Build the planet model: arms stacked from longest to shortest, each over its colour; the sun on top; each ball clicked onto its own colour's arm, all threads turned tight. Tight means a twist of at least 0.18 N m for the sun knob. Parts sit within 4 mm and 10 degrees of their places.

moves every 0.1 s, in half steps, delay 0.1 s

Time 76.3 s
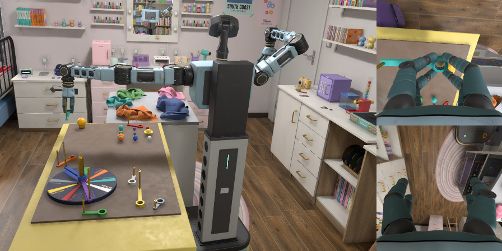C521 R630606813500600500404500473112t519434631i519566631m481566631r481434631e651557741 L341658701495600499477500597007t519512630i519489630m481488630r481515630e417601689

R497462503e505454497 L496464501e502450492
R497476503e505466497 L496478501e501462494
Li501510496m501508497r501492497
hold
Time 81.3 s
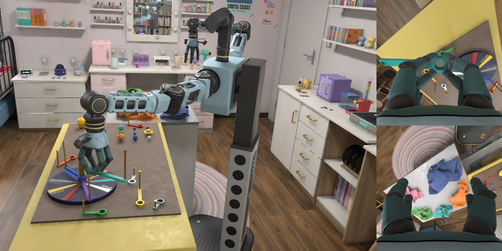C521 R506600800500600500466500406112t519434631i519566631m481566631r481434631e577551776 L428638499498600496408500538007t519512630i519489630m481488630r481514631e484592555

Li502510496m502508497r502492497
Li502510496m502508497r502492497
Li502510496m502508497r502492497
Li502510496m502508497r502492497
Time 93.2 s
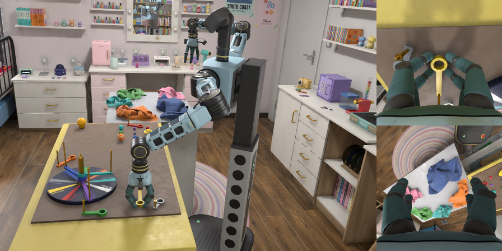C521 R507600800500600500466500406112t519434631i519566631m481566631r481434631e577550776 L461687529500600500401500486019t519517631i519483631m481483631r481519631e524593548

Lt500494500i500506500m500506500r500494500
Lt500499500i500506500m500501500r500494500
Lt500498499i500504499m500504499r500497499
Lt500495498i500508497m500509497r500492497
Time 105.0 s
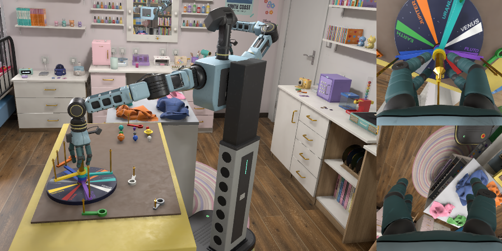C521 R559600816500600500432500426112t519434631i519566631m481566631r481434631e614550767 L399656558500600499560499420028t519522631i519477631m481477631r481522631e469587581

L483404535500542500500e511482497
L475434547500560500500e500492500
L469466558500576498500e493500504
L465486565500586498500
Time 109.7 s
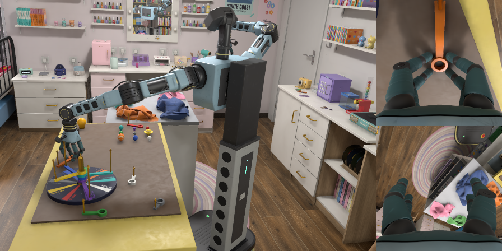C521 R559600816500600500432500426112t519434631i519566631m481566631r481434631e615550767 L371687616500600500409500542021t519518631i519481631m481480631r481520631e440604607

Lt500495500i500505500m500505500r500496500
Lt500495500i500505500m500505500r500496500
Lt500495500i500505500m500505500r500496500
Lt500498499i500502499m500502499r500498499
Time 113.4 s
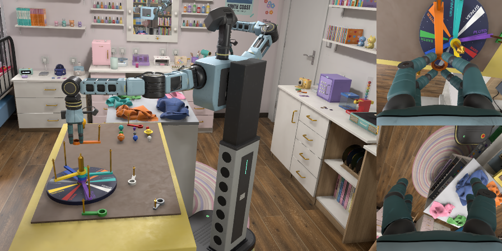C521 R559600816500600500432500426112t519434631i519566631m481566631r481434631e615550767 L393645568500600500544500410008t519512630i519488630m481490630r481511629e467588582

L529512452500420500500e528502487
L522512464500438500500
L515512475498456500500i501511495m501503499r501496498
L508508486498474500500i501511495m501503499r501496498
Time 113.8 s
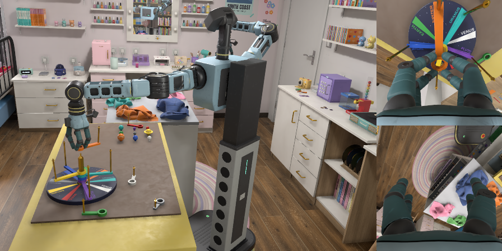C521 R559600816500600500432500426112t519434631i519566631m481566631r481434631e614550767 L398647559500600500579500439008t519512630i519488630m481490630r481511630e470588580

Li501511495m501503499r501496498
L500502500500496500500i501511495m501503499r501496499
Li501511495m501503499r501496499
Li501511495m502503499r502496499
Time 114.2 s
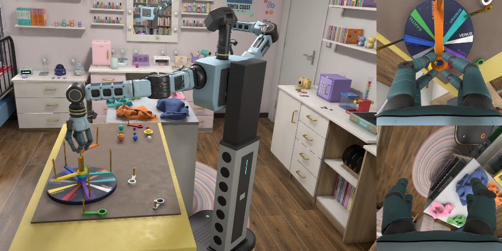C521 R559600816500600500432500426112t519434631i519566631m481566631r481434631e614550767 L399647558500600500584500446008t519512630i519488630m481490630r481511629e470588580

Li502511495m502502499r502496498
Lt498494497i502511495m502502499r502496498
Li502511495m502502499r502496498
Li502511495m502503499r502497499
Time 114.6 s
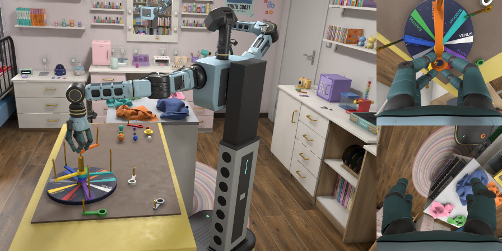C521 R559600816500600500432500426112t519434631i519566631m481566631r481434631e614550767 L399647558500600500584500446008t519512630i519488630m481489630r481511629e470588580

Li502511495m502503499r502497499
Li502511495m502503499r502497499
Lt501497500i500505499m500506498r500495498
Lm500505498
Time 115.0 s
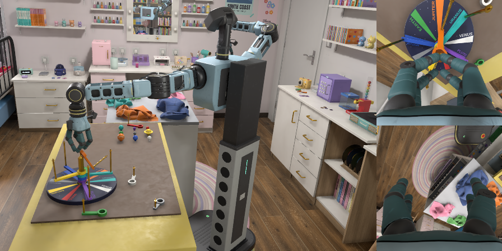C521 R559600816500600500432500426112t519434631i519566631m481566631r481434631e614550767 L399647558500600500584500446000t518508628i519495627m481492629r481508628e470588580

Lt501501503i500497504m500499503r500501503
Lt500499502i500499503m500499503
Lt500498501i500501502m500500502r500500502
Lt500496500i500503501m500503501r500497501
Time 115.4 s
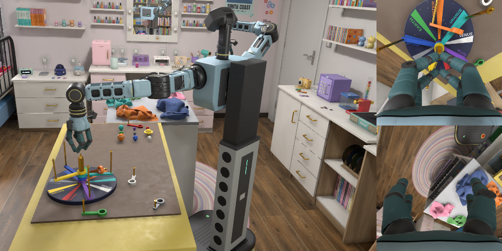C521 R559600816500600500432500426112t519434631i519566631m481566631r481434631e614550767 L399647558500600500584500446000t519507631i519493631m481493631r481508631e470588580

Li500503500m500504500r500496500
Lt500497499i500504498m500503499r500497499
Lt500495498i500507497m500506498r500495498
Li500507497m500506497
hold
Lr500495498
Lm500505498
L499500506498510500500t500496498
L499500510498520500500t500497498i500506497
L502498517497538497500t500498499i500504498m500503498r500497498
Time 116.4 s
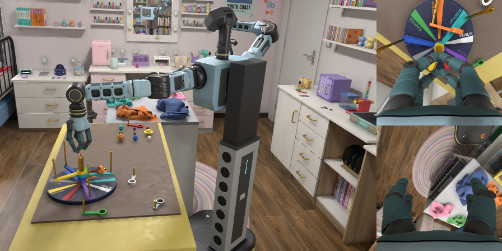C521 R559600816500600500432500426112t519434631i519566631m481566631r481434631e614550767 L399647558500600499582499443000t519506631i519494631m481494631r481507631e470588580

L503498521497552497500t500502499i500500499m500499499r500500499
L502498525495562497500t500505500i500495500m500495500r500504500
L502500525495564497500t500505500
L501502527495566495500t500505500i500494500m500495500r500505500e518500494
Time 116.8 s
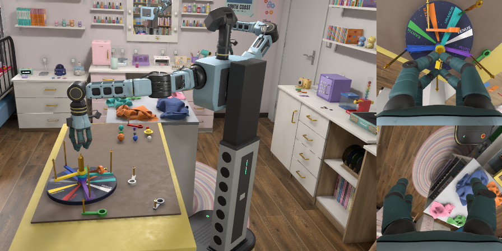C521 R559600816500600500432500426112t519434631i519566631m481566631r481434631e614550767 L399647561501600496561496421002t519509631i519491631m481492631r481509631e472586580

L503504528496566493500t500504500i500495500m500495500r500504500
L503510528496566493500i500497500m500497500
L503518528496566493500i500498500m500497500r500503500
L502528525496566493500r500502500
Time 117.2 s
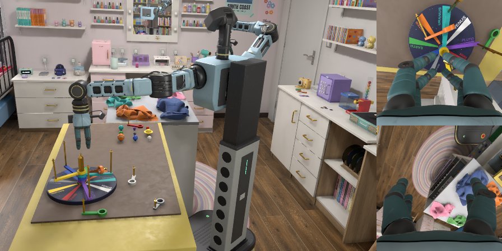C521 R559600816500600500432500426112t519434631i519566631m481566631r481434631e614550767 L400648566503600493524492403011t519514631i519486631m481487631r481513631e473586579

L502536525496566491500t500502500i500498500m500498500r500502500
L501542527496566491500e505506497
L503544528497566489500t500502500i500498500m500498500r500502500e505508497
L503546528497566489500i500498500m500498500
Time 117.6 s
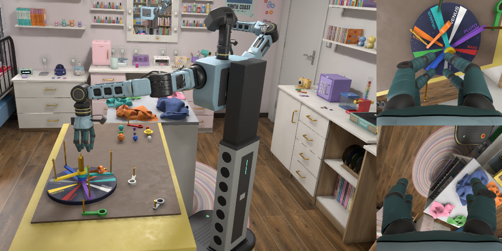C521 R559600816500600500432500426112t519434631i519566631m481566631r481434631e614550767 L401654570504599489483490402015t519516631i519485631m481485631r481515631e472587580

L503548528497566489500t500502500i500498500m500497500r500503500
L501552527499566489500i500498500m500498500r500502500
L502558525499564489500t500502500i500498500m500498500r500502500
L503554521499552489500
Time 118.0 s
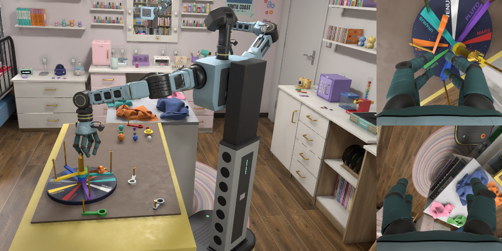C521 R559600816500600500432500426112t519434631i519566631m481566631r481434631e614550767 L402662574506599485445491417019t519518631i519483631m481482631r481518631e470588580

L502544517498538491500
L499528512499524496500
L499516506
L499508504500506500500
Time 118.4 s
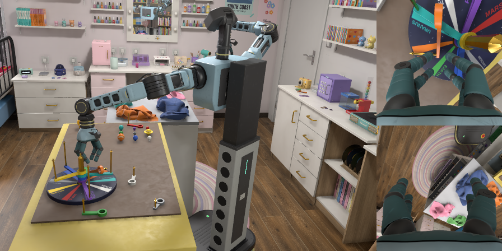C521 R559600816500600500432500426112t519434631i519566631m481566631r481434631e615550767 L402669577507598483427493432021t519519631i519481631m481481631r481518631e468588581

hold
hold
hold
hold
L500514502
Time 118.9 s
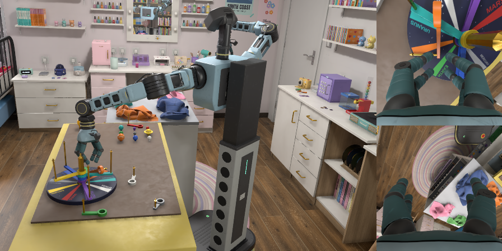C521 R559600816500600500432500426112t519434631i519566631m481566631r481434631e615550767 L402670577506598483426493433021t519519631i519481631m481481631r481519631e468588581

L500526500500498498500
L500538498e498512500
L501542496
L501540496
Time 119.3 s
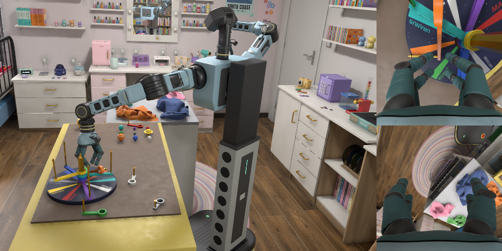C521 R559600816500600500432500426112t519434631i519566631m481566631r481434631e614550767 L402675577507598483427494432021t519519631i519481631m481481631r481519631e466590582

L501534496
L500528498
L500522498
L500514500
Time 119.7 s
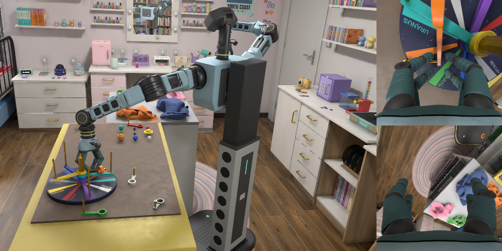C521 R559600816500600500432500426112t519434631i519566631m481566631r481434631e614550767 L403680576507598483427494432021t519519631i519481631m481481631r481519631e465591583

hold
hold
Lt500495500i500505500m500505500r500495500
hold
Lt500495500i500505500m500505500r500495500
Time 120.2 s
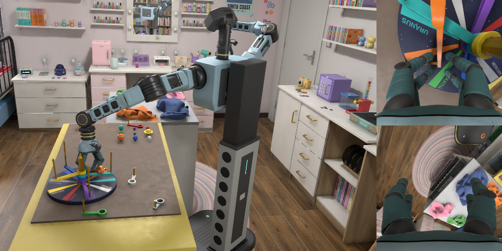C521 R559600816500600500432500426112t519434631i519566631m481566631r481434631e614550767 L403681576507598483427494432017t519516631i519483631m481483631r481517631e464591583

Lt500495500i500506500m500505500r500495500
Lt500495500i500505500m500505500r500495500
Lt500495500i500505500m500505500r500495500
Lt499500500i500501500m500505500r500495500
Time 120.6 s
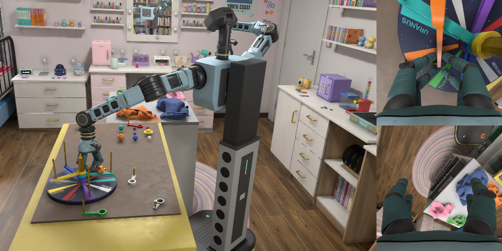C521 R559600816500600500432500426112t519434631i519566631m481566631r481434631e614550767 L403681576507598483427494432006t519511631i519489632m481489631r481511631e464591583

Lt500501500m500505500r500495500
Lt500499499i500503499m500503500r500497500
Lt500494498i500509497m500505498r500495498
Lt500490496i500514494m500511494r500489494
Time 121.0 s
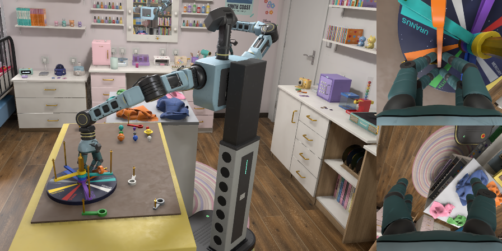C521 R559600816500600500432500426112t519434631i519566631m481566631r481434631e614550767 L403681576507598483427494432006t518511631i519489632m481493631r481507631e464591583

Lt500488495i500518492m500515492r500485492
Lr500486492
hold
Lt500489495
Lr500487493
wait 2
L500480502
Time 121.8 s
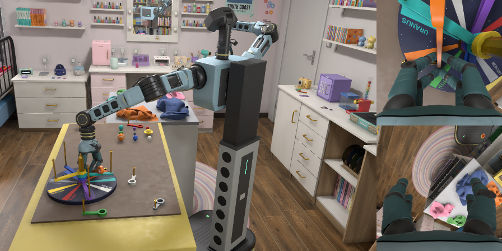C521 R559600816500600500432500426112t519434631i519566631m481566631r481434631e614550767 L403681576507598483427494432002t518509631i519491631m481494630r481505630e464591583

L500460502
L496446509
L493448519501496502500
L483468543502492507500
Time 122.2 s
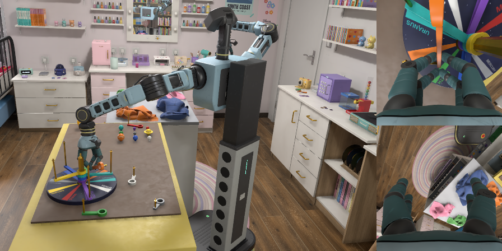C521 R559600816500600500432500426112t519434631i519566631m481566631r481434631e614550767 L403674576507598483427494432002t518509631i519490631m481494630r481505630e467589581

L475492566504486509500
L468508585507484512500e489512503
L466514592507482512500
L465516594509482515500
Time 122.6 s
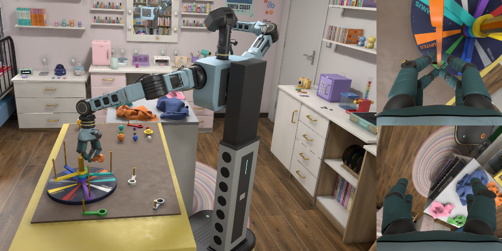C521 R559600816500600500432500426112t519434631i519566631m481566631r481434631e614550767 L398672588502599486433491426002t518509631i519490631m481494630r481505630e465590583

L466518592509482515500
L463516594509482515500
L465516594509482513500
L465516594509482513500
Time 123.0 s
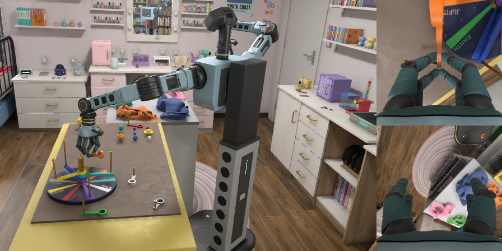C521 R559600816500600500432500426112t519434631i519566631m481566631r481434631e615550767 L392674604495599491443490419002t518509631i519490631m481494630r481505630e459592586

L466516592509482513500
L464516592509482513500
L464516592511484513500
L463516594511484513500
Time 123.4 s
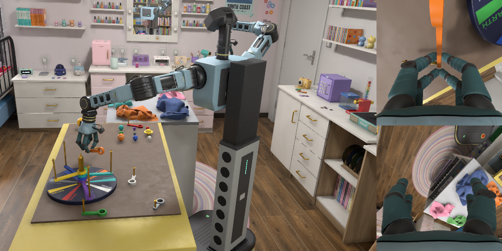C521 R559600816500600500432500426112t519434631i519566631m481566631r481434631e615550767 L386677621488599495453490412002t518509631i519490631m481494630r481505630e452594591

L465518594512482511500
L465518594512482511500
L466516590512482511500
L472514577510486511500
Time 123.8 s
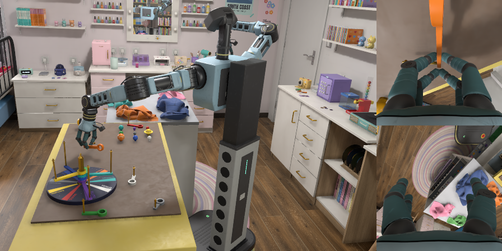C521 R559600816500600500432500426112t519434631i519566631m481566631r481434631e615550767 L380679637482598500463493407002t518509631i519490631m481494630r481505630e445597598

L476510560508490508500
L486508538505494505500
L491506520503496503500
hold
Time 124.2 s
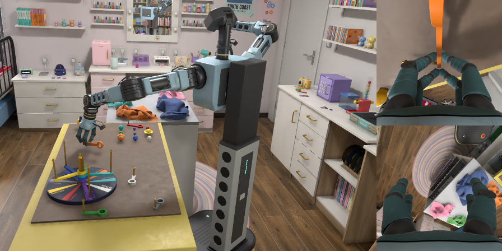C521 R559600816500600500432500426112t519434631i519566631m481566631r481434631e615550767 L377681647477597503469496405002t518509631i519490631m481494630r481505630e442599602

Li499518491
hold
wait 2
L498510501
L498518501
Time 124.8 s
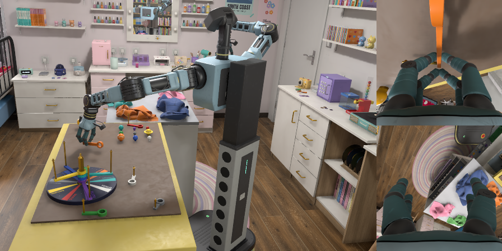C521 R559600816500600500432500426112t519434631i519566631m481566631r481434631e615550767 L377681648477597504470496405002t518509631i519491631m481494630r481505630e442599602

L500522502
L500520502t500492497i500514494m500510495r500490495
L498514501t500497499i500505498m500503498r500497498
L498508501t500501500i500499500m500499500r500501500
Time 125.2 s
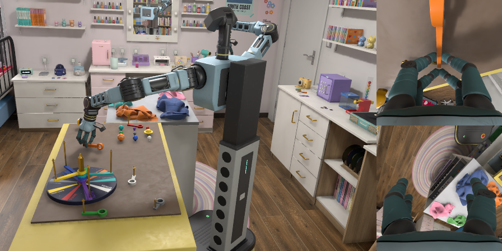C521 R559600816500600500432500426112t519434631i519566631m481566631r481434631e615550767 L377684648477597504470496405003t518509631i519490632m481494630r481506630e442600603

Lt500503500i500497500m500497500r500503500
Lt500505500i500495500m500495500r500505500
Lt500507500i500494499m500492500r500507500
Lt500504500i500496499r500507500
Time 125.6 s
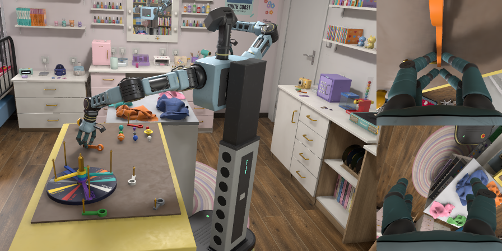C521 R559600816500600500432500426112t519434631i519566631m481566631r481434631e615550767 L377684648477597504470496405011t518514631i519486632m481490630r481510630e442600603

Lt500501500r500505501
hold
L500494500
L502484500r500501500
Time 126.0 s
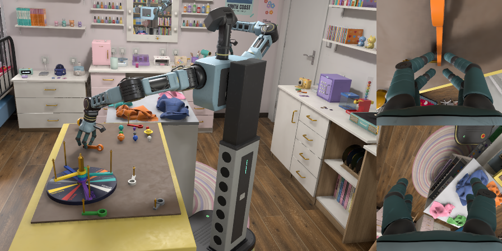C521 R559600816500600500432500426112t519434631i519566631m481566631r481434631e615550767 L377684648477597504470496405016t518516631i519483631m481485631r481515631e442600603

L504474501
L506470501
L508468500
L508468500
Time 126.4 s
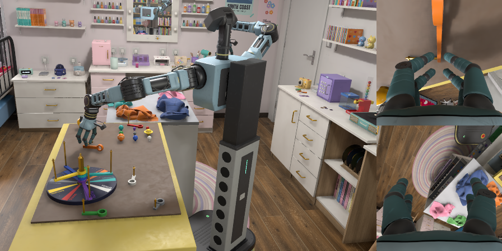C521 R559600816500600500432500426112t519434631i519566631m481566631r481434631e615550767 L378679648477597504470496405016t518516631i519483631m481485631r481516631e443598600

L506470500
L504476501
hold
hold
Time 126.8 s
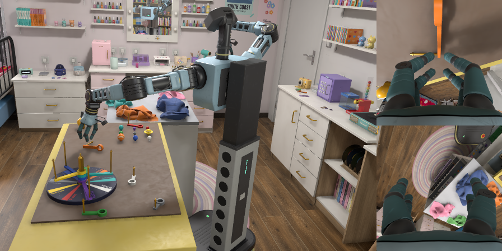C521 R559600816500600500432500426112t519434631i519566631m481566631r481434631e615550767 L379674647476597504470496405016t518516631i519483631m481485631r481516631e445597599

L498502501
hold
hold
L489494503498500493500t500501500m500498500r500501500
L480484505498500485500t500503500i500497500m500496500r500503500
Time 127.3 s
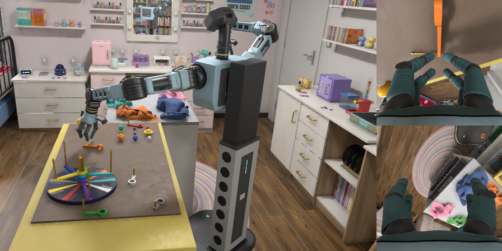C521 R559600816500600500432500426112t519434631i519566631m481566631r481434631e615550767 L379673647478597503470496405016t518516631i519483631m481484631r481516631e444597599

L468470510496500474500
L462462511495500470500t500503500r500503500
L464466511495500472500e464498551
L473474510495500478500i500499500e475494541
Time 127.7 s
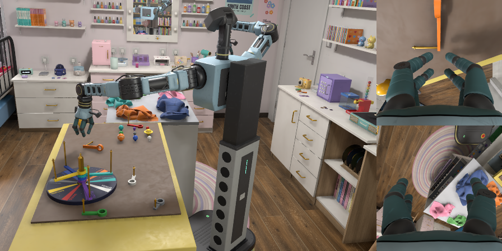C521 R559600816500600500432500426112t519434631i519566631m481566631r481434631e615550767 L374667649494600501469499405023t518519631i519481631m481481631r481519631e438598608

L484484506497500487500
hold
hold
hold
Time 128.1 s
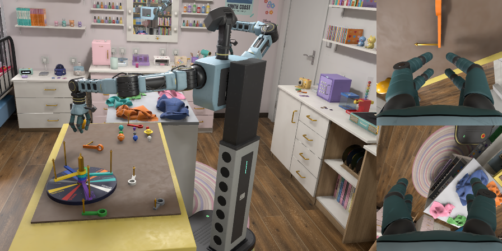C521 R559600816500600500432500426112t519434631i519566631m481566631r481434631e615550767 L372665649499600500469500405024t518520631i519480631m481481631r481520631e436598612

hold
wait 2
L517510496
L542518488
L571528479500498498500
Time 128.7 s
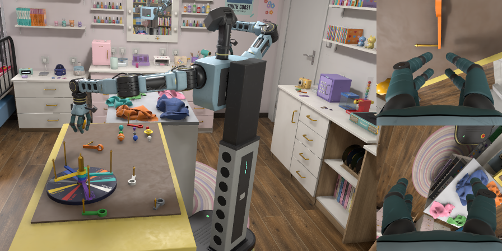C521 R559600816500600500432500426112t519434631i519566631m481566631r481434631e615550767 L375666648499600500469500405024t518520631i519480631m481481631r481520631e437597609

L589532475
L584530478500498498500
L566524484
L539516492
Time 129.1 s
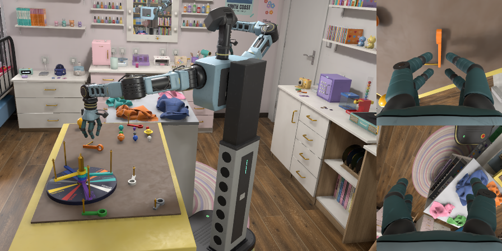C521 R560600816500600500432500426112t519434631i519566631m481566631r481434631e615550767 L389671644499600500470500405024t518520631i519480631m481481631r481520631e445596598

L519510497
hold
hold
hold
hold
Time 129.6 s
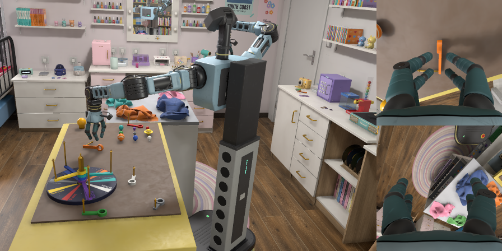C521 R559600816500600500432500426112t519434631i519566631m481566631r481434631e615550767 L392672643500600500470500404024t518520631i519480631m481481631r481520631e446596597

L498504501
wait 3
L500518500
L502534500500502500500
L502544500
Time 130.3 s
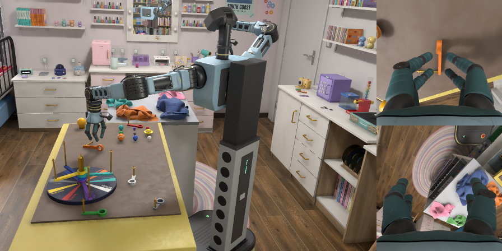C521 R559600816500600500432500426112t519434631i519566631m481566631r481434631e615550767 L392674643500600500470500405024t518520631i519480631m481481631r481520631e446596597

L500546500
L498540501
L498532500
L500520502
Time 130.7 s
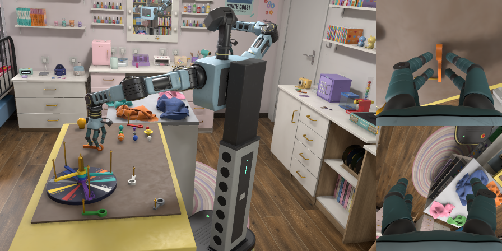C521 R559600816500600500432500426112t519434631i519566631m481566631r481434631e615550767 L393681643500600500469500405024t518520631i519480631m481481631r481520631e445597599

hold
hold
Lt500495500i500505500m500504500r500495500
hold
Lt500495500r500495500
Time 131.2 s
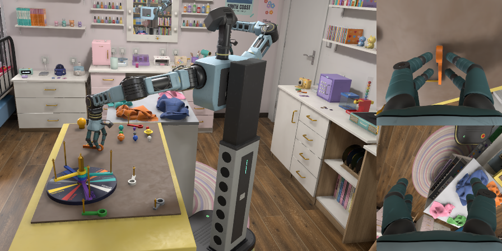C521 R559600816500600500432500426112t519434631i519566631m481566631r481434631e615550767 L393682643500600500469500405019t518517631i519482631m481482631r481518631e445597599

Lt500495500i500505500m500504500r500495500
Lt500495500i500505500m500504500r500495500
Lm500504500
Lt500499499i500502499m500501499r500499499
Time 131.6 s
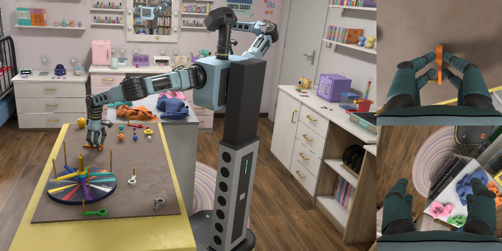C521 R559600816500600500432500426112t519434631i519566631m481566631r481434631e615550767 L393682643500600500469500405010t518512631i519486631m481487631r481512631e445597599

Lt500496498i500507497m500504498r500495498
Lt500493497i500512495m500509496r500490496
Lr500491496
Lt500492497r500493497
